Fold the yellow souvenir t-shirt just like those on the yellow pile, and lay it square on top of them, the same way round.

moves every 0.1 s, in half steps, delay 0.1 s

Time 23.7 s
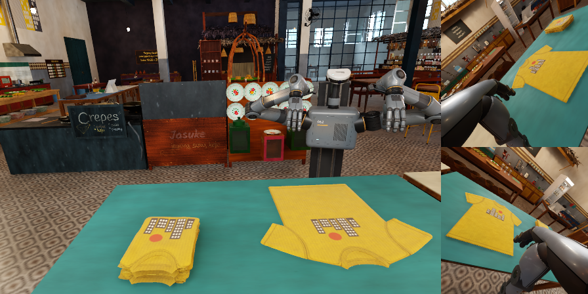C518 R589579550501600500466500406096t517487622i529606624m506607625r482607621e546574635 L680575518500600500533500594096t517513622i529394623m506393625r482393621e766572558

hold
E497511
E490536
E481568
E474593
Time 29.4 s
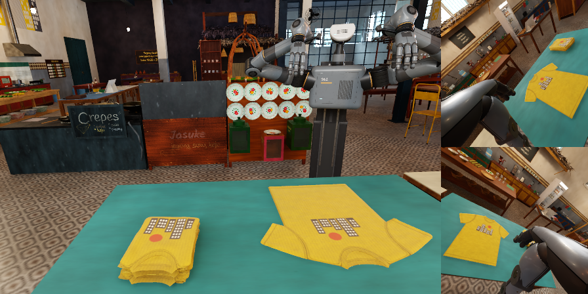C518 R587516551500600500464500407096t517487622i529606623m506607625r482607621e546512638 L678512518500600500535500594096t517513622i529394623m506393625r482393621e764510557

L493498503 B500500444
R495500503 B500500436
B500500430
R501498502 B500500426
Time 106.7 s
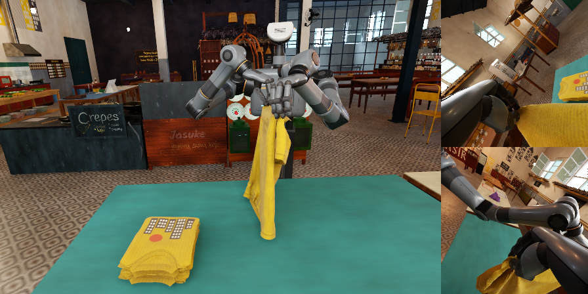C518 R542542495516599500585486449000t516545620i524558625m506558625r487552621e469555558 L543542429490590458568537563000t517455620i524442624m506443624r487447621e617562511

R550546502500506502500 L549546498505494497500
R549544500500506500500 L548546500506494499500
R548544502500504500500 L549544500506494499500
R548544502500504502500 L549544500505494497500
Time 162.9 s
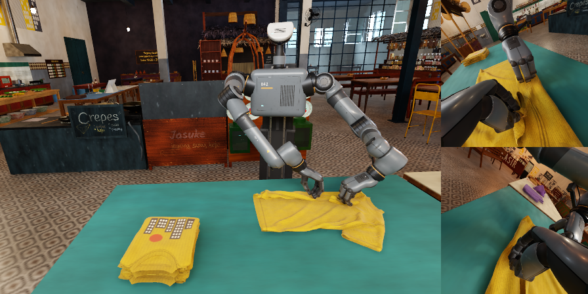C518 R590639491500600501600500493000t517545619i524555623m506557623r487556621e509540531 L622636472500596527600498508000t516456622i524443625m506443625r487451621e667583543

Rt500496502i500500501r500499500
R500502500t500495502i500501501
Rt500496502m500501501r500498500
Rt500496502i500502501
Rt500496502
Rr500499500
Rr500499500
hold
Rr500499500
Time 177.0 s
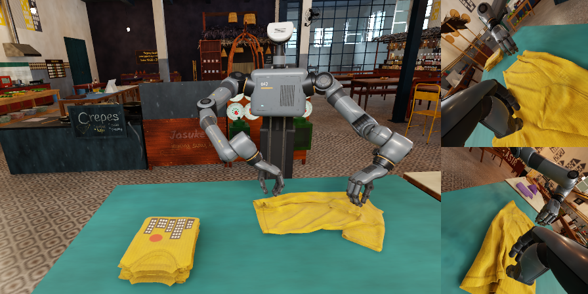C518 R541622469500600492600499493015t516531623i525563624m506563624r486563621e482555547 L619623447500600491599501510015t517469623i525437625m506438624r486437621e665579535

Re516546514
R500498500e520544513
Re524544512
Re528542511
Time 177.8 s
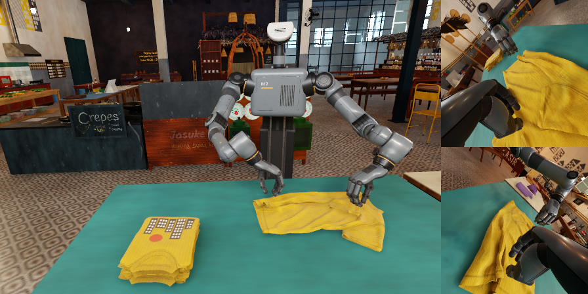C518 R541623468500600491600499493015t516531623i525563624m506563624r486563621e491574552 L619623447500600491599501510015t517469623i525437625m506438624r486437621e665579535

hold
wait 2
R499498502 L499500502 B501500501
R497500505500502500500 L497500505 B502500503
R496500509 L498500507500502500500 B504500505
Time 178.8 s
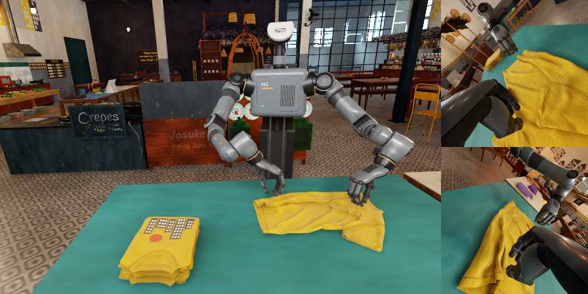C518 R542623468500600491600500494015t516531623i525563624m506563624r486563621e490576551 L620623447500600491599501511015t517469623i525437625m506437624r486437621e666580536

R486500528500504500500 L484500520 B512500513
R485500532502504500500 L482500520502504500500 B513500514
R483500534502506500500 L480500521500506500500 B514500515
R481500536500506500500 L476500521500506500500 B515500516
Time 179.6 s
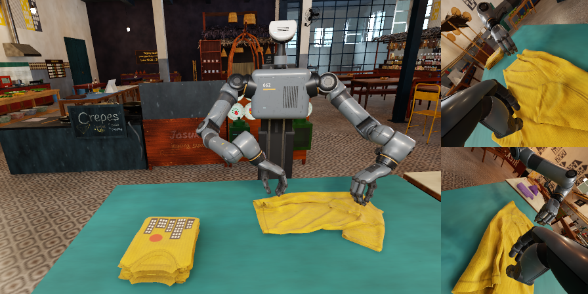C518 R544623468500600491600500495015t516531623i525563624m506563624r486563621e481581545 L622623448501600491599500513015t517469623i525437625m506437624r486437621e671582537

R475500538502506500500 L470500520500506500500 B515500516
R476500537500506500500 L470500520500506500500 B515500516
R478500535500506500500 L474500519500506500500 B514500515
R477500530500506500500e483506536 L473498517500506500500 B513500513
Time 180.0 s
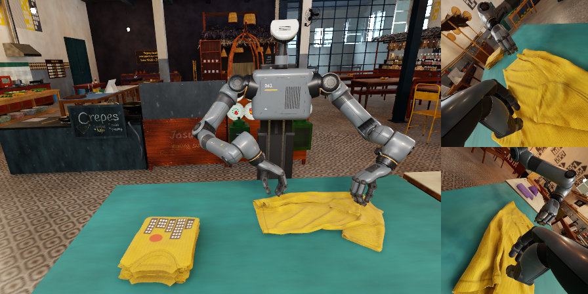C518 R544623468500600491600499495015t516531623i525563624m506563624r486563621e476582543 L622623448501600491599500513015t517469623i525437625m506437624r486437621e672584536

R478500528500504500500 L473498514500506500500 B511500512
R480500528502504500500 L475498512500506502500 B510500510
R481500523502506500500 L479500509502504502500 B508500509
R483500517 L482500507500504500500 B507500507
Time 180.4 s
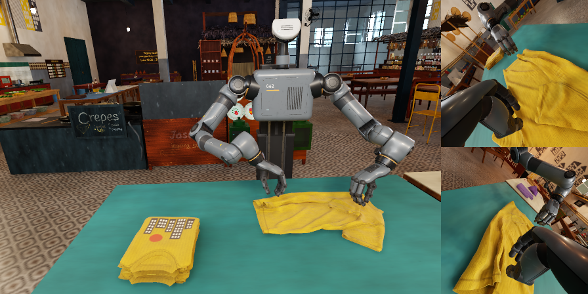C518 R543623468501600491600499495015t516531623i525563624m506563624r486563621e473583542 L621623448500600491599501512015t517469623i525437625m506437624r486437621e673584535

R487500513500502500500 L484498505500504500500 B505500505
R490500510500502500500 L486500503500504500500
R490500506 L490500498 B501500501
R492500504500502500500 L492498498
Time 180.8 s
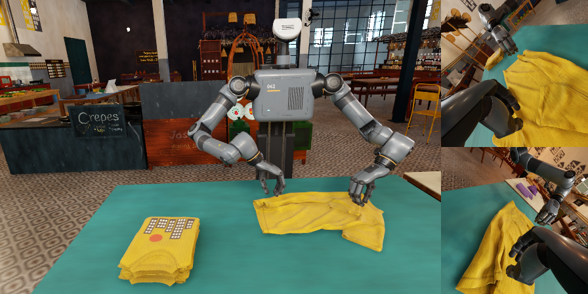C518 R542623468500600492600499494015t516531623i525563624m506563624r486563621e471582542 L620623447500600491599501511015t517469623i525437625m506437624r486437621e673585534

R494500502500502500500 L492498498500502500500
hold
hold
L498500500
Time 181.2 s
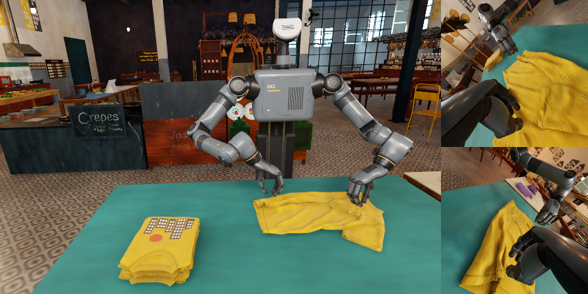C518 R541623468500600491600499493015t516531623i525563624m506563624r486563621e470582543 L618623447500600491600501510015t517469623i525437625m506437624r486437621e672585532

L490498498
R498500502t501501500 L478498495
R496500502498500500500t501500500 L462498492502498500500
R496500502r500499500 L448496490i500501500r500501500
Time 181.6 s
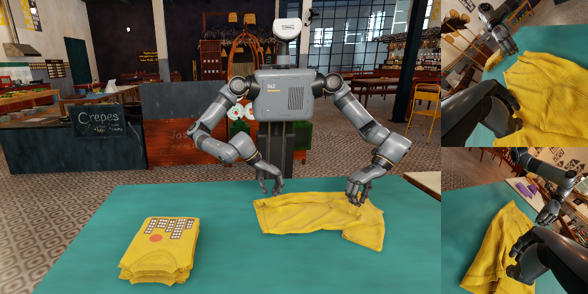C518 R541623469500600491600499493015t516531623i525563624m506563624r486563621e470582543 L616622446500600491600501510015t517469623i525437625m506437624r486437621e671585531

R496502502496500500500t500504499i500498500m500499500 L437496489502496500500
R496502502t500501500i500499500 L431496487504496500500
R496502504496500500500t500505499i500498500r500499500 L427496487504496502500t500499500m500501500
R496502502t500500501i500499500m500499500r500499500 L429498487t500501500i500501500m500499500
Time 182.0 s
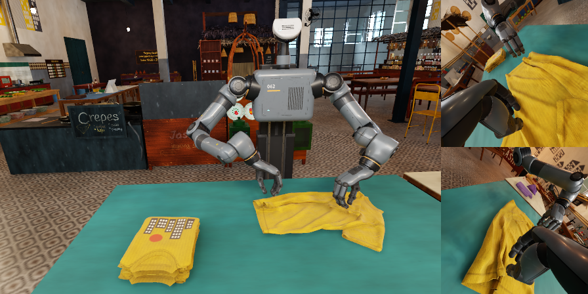C518 R540623469500599489600499493012t517533623i525561624m506562624r486562621e469582544 L603622444501600494599500512014t517469623i525438625m506437624r486438621e664586525

R496504502496500500500t500503499i500498499 L431498489502496500500t500496499i500503499m500501500
R498504504t500499500i500499500m500499500r500499500 L432498491504496500500t500499500i500501500r500501500
R498504504496500500500t500499500m500499500 L430498491t500496499i500502499
R496504504m500499500r500499500 L430498491502496502500t500500501i500499500m500501500
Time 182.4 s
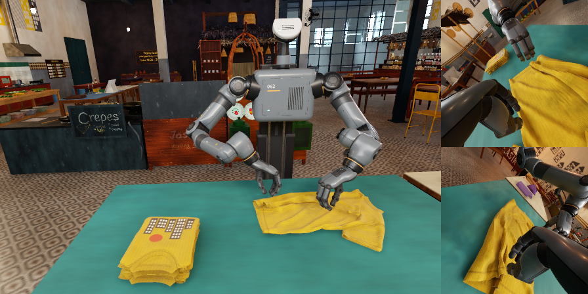C518 R539624470500599486600499493008t517535623i525560624m506561624r486561621e469582546 L587622441501600497599500515011t517467623i525440624m506438624r486438621e656586518

R496504504498502500500t500503500i500499500r500499500 L430498493502496502500t500497500i500502500
R498504504496502500500t500500501m500499500r500499500 L430500493502496500500t501493498i500505499m500502499
R500506504496500500500t500504499i500498499 L430500495502498500500t500501500i500499500m500501500
R498506504496500498500t500499500i500500501 L430500495502498500500
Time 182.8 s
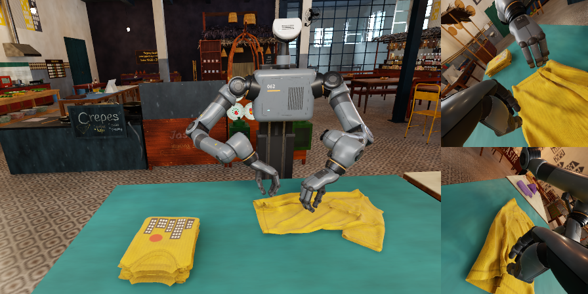C518 R539625470500599484600499492008t517535623i525559624m506560624r486560621e468582548 L572622439500600499598500518006t517464623i525442624m506439624r486439621e646585513

R498508504496500498500i500501500 L424504495
R498510504494500500500 L418510497
R498514504494500500500 L416518499e451484478
R498518504494500500500 L422526501e463474473
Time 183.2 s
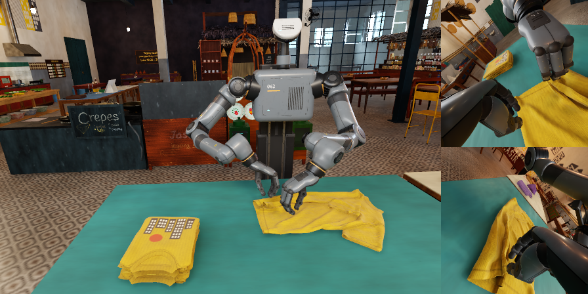C518 R538626471500598480600498492008t517535623i525559624m506560624r486560621e468583551 L555623438501600500598499518010t517466623i525439624m506440624r486439621e634583508

R500520504494500500500 L438532501500500502500e471474477
R502524504496500500500 L460536500e474486489
R502530504498500500500 L478542499e480500501
R502534502 L492544498
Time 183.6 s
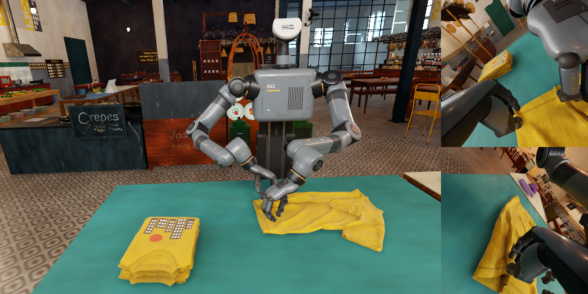C518 R538631472500597477600498492008t517535623i525560624m506560624r486560621e468584554 L541630438500600500598499518010t517467623i525439624m506440624r486439621e627578503

R500530502 L498540500
R500524502i500501500r500498500 L500530502
Rt500505499i500498500m500499500r500495500 L500516500
R500504500t501509497i500496499m500498499 L500506500
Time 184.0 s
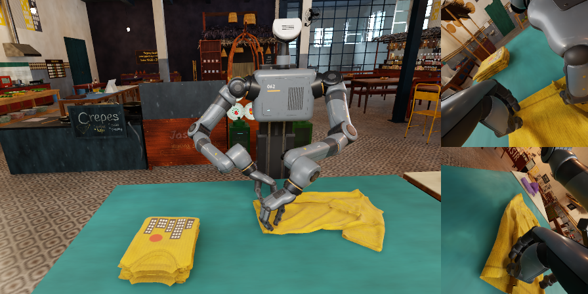C518 R538638472500597476600498493008t517535623i525560624m506560624r486559621e469586555 L540638438500600500598500519010t517467623i525439624m506440624r486439621e624580504

Rt501511496i500494498m500497498
Rt500496501i500501500m500501500r500504500
Ri500503501 L500498500
Rt499492503
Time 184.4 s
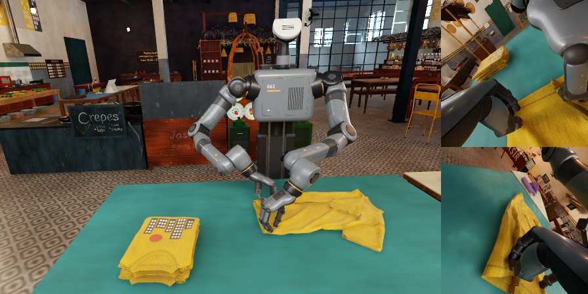C518 R538638472500597476600498493000t518542621i524556623m506557623r487556621e470586555 L540639438500600500598500518010t517467623i525439624m506440624r486439621e623580504

Rr500501500 L500498500
L500498500
hold
hold
hold
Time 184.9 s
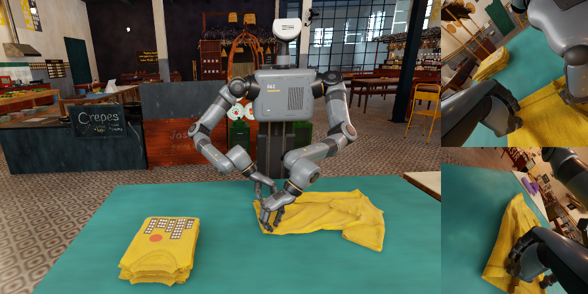C518 R538638472500597476600498493008t517534624i525559624m506559624r486560621e470586555 L540639438500600500598500519010t517467623i525439624m506440624r486439621e623580504

hold
L500502502
L502506500
L502506500
L500504500
L498504500
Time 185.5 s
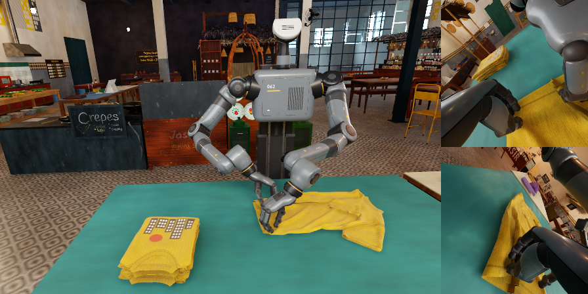C518 R538638472500597476600498493008t517534624i525559624m506559624r486560621e470586555 L540640438500600500598500519010t517467623i525439624m506440624r486439621e623580505

L500504500
L500504500
hold
hold
L500504500m500499500
Li500500501
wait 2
L500506500
R500502500
Li500499500
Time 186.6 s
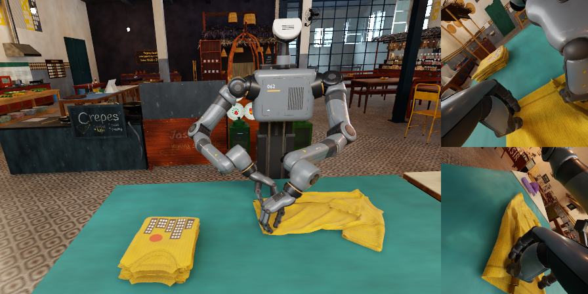C518 R538638472500597476600498493008t517534624i525559624m506559624r486560621e470586555 L540640438500600500598500518010t517467623i525440625m506439624r486439621e623580505

L500504500t500500501
hold
Li500498500
L502506502t501500500
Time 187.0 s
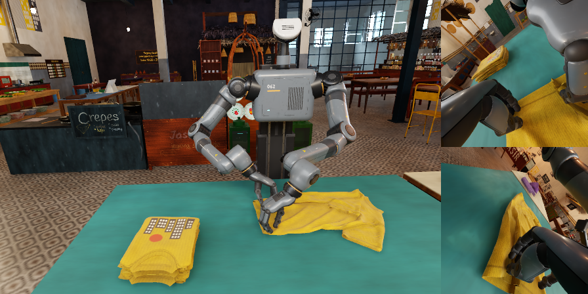C518 R538638472500597476600498493008t517534624i525559624m506559624r486560621e470586555 L540640438500600500598500518011t517467624i525440625m506439624r486439621e623580505

hold
hold
L502504500
Lt501501500
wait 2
R500502506
R501502516 L500506500
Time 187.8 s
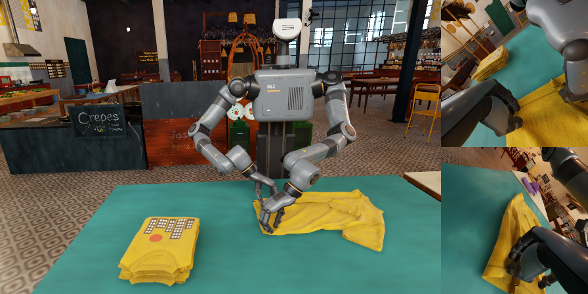C518 R538638472500597476600498493008t517534624i525559624m506559624r486560621e470586555 L540640438500600500598500518011t517467624i525439625m506439624r486439621e623580505

R501500522 Li500500501
R499500522 Lt500501500
R499502520
R499500520
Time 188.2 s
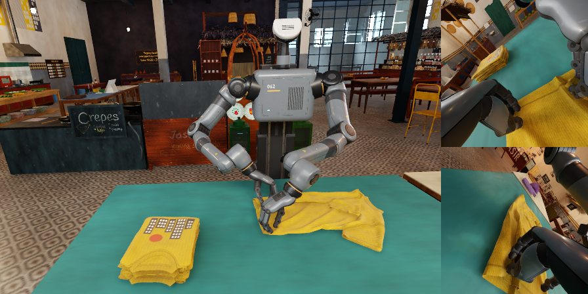C518 R538638476500597476600498493008t517534624i525559624m506559624r486560621e469585559 L540640438500600500598500518011t517467624i525440625m506439624r486439621e623580505

R499500522 Li500499500
R501500522
R501502520
R499502520 Li500499500
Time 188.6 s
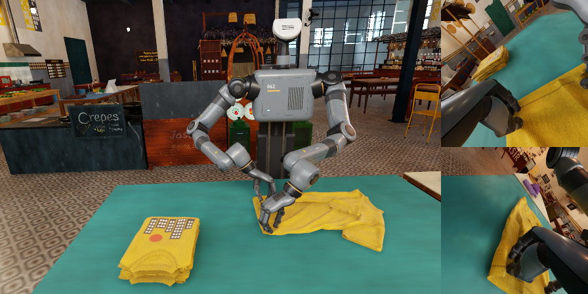C518 R538638481500597476600498493008t517534624i525559624m506559624r486560621e467584563 L540640438500600500598500518011t517467624i525440625m506439624r486439621e623580505

R499500514
R500500506
Li500499500
hold
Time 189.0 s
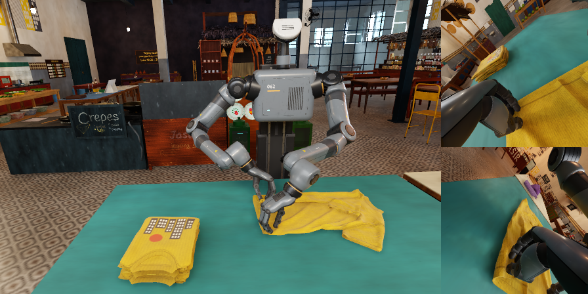C518 R538639484500597476600498493008t517534624i525559624m506559624r486560621e466584565 L540640438500600500598500518011t517467624i525440625m506439624r486439621e623580505

R500500500498500498500
Li500499500
R500500500500500500500
hold
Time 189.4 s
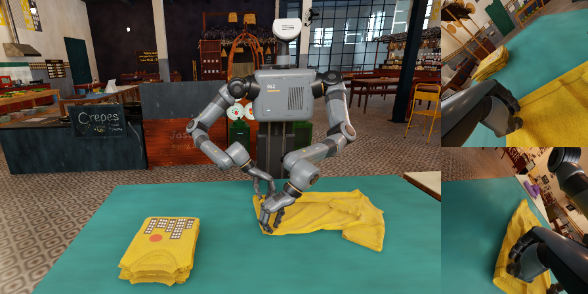C518 R538639484501597475600497493008t517534624i525559624m506559624r486560621e466584566 L540640438500600500598500518011t517467623i525439624m506439624r486439621e623580505

R500502502
R500500510
R501500518 Lt501500500
R499500522
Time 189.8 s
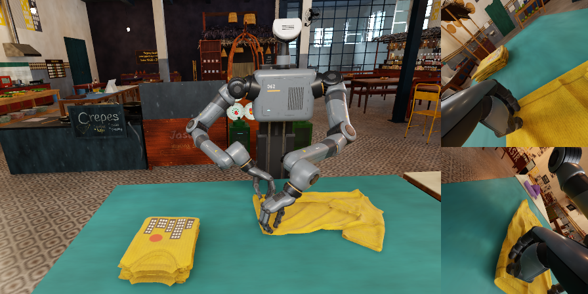C518 R538639486500597475600498493008t517534624i525559624m506559624r486560621e466583566 L540640438500600500598500518011t517467623i525439624m506439624r486439621e623580505

R497500522
R497500524
R501500520
hold
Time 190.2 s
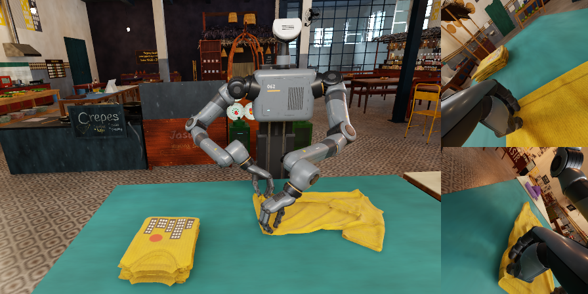C518 R538639491500597475600498493008t517534624i525559624m506559624r486560621e465582571 L540640438500600500598500518011t517467623i525439624m506439624r486439621e623580505

R500500502
hold
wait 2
R500486498502500500500 L502490500t500500501
R500470496504500500500t500499500i500501501m500501501r500501500 L504474500i500500501
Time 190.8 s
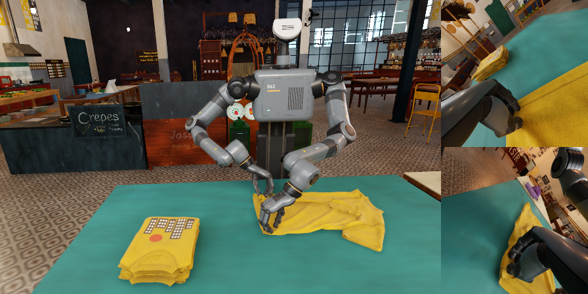C518 R538638492500597475600498493008t517534624i525559624m506559624r486560621e464581572 L540640438500600500598500518011t517467623i525439624m506439624r486439621e623580505

R500458496504500500500 L504458500
R500452494506498500500t500497500i500503500m500502500r500503500 L508450500t500501500i500499500m500499501r500499500e523486487
R497456486506498500500m500502500 L520452497498502500500t500501499m500499500
R495464476506500502500t500499500r500501500 L536462493
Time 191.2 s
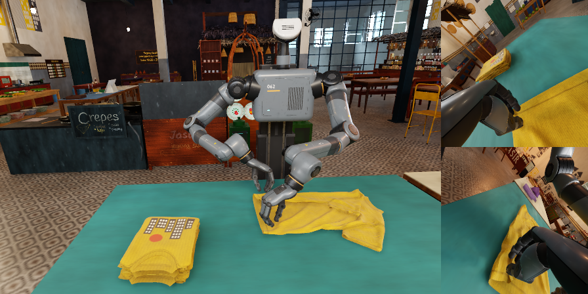C518 R538630491501598479600498493011t517533624i525560625m506561625r486561621e463579569 L541632438500600500598500519012t517467624i525439625m506439625r486439621e626578503

R497472466t500498500i500502500m500503500r500502500 L558470488498504500500t500503500i500498500m500498500r500498500
R496476456504498500500t500498500i500502500 L575474485498504498500r500498500
R496480448504498500500t500496500i500503500m500503500r500504500 L589476480496504498500t500504500i500497500m500496500r500496500
R498484444504498500500t500498500i500502500r500502500 L595480478498504500500t500502500i500498500m500498500r500498500
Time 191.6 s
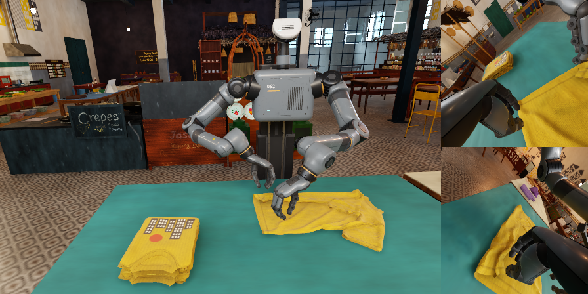C518 R537623484501598482600498494016t517531624i525563625m506564625r486563621e463579560 L553624435500600498599500516016t517470624i525437625m506437625r486437621e636577503

R498488442504500500500t500496500i500504500m500503500r500503500 L599488476498504500500t500503500i500496500m500496500r500496500
R496492440504500502500t500498500i500502500m500502500 L595492474498506500500i500498500m500498500r500498500
R497496438504498502500t500496500i500503500m500503500r500504500 L587496472498506500500t500504500i500497500m500497500r500497500
R499498436504498500500t500498500r500502500 L581500469498504498500t500502500r500499500
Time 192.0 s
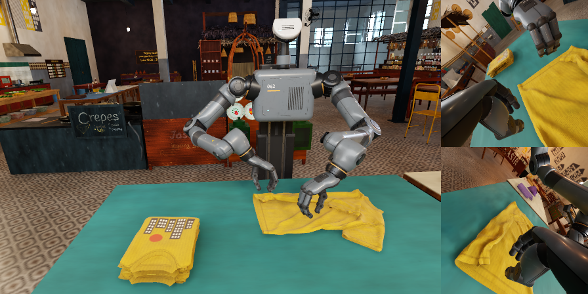C518 R536621471500599486600499494023t516527624i525567625m506567625r486567621e466579548 L574621430500600495599501512023t517473624i525433625m506433625r486433621e649576505

R501502432504498500500t500497500i500503500m500503500r500503500 L579504467498504498500t500503500i500497500m500497500r500497500
R503506428504498500500 L579504463498504500500m500498500r500498500
R507506422504498500500t500497500i500503500m500503500r500503500 L581508463498504500500t500504500i500497500m500497500r500496500
R511508421504498502500e547496432 L579510463498504498500t500502500i500499500m500499500r500499500
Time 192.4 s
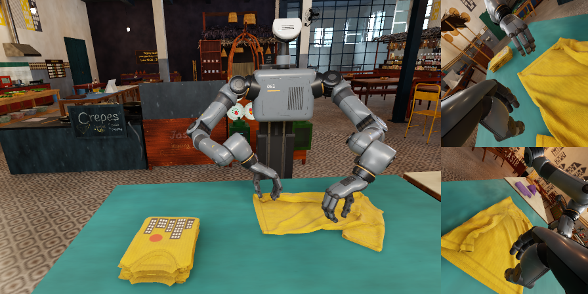C518 R536621456501599489600499496029t516524624i526570625m506570625r485570621e472579534 L591621423500600493600501509029t517476624i526430625m506430625r485430621e654573504

R511510423504498502500t500497500i500503500m500503500r500503500 L577512465498504498500t500503500i500497500m500497500r500497500
R509514432r500501500 L569514469498504498500i500498500m500498500r500499500
R508522444502498500500t500498500i500502500m500502500r500502500 L555522478t500502500i500498500m500498500r500498500
R504528456502500500500 L541528484498502500500i500499500m500499500
